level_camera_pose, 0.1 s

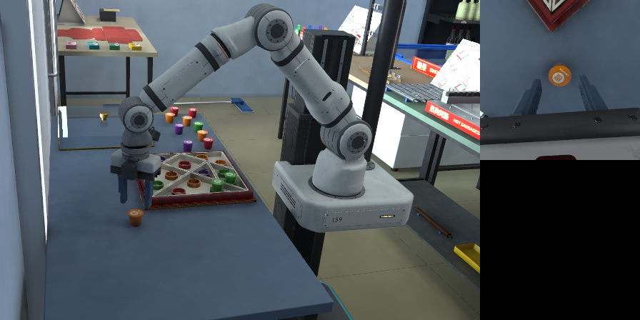R -201 628 1128, 1 100 1, 96 0 -26, 54. Base. Camera 1478, 4 40 91, 100 -9 0
R450657532501600501596500474054 B500500500

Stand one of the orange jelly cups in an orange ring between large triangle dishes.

R450658532
